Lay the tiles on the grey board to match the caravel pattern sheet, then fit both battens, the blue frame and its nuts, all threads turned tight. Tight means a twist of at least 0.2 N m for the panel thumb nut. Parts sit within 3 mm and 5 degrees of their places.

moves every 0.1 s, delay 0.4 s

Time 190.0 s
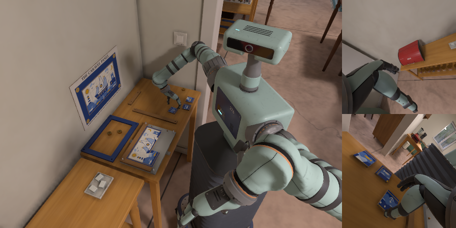C544 R502762539499600500587501451060t513503605i518576605m504575605e537676560 L514629304500600500595500531080t513510603i518411604m503410605e598625307

R501507500
R501503500
hold
hold
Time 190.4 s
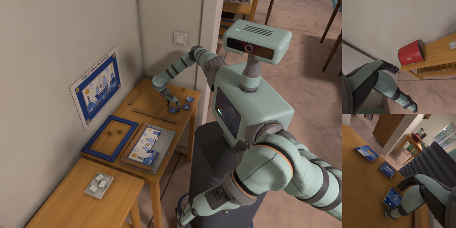C544 R502768539501600500587499451060t513503605i518576605m504575605e536681558 L514629304500600500595500531080t513510603i518411604m503410605e598625307

Rt500504500i500494500m500495500
hold
Rt500504500i500494500m500495500
Rt499504500i500495500m500495500
Rt499504500i500495500m500495500
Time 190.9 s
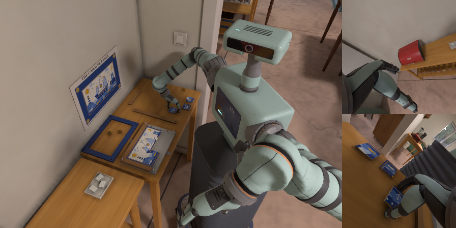C544 R502770539500600500587500451060t513503605i518576605m504575605e536683558 L514629304500600500595500531080t513510603i518411604m503410605e598625307

Rt500504500i500495500m500495500
Rt500503500i499498500m500499500
Rt501512499i499494499m500498499
Rt501520498i499489499m500495499
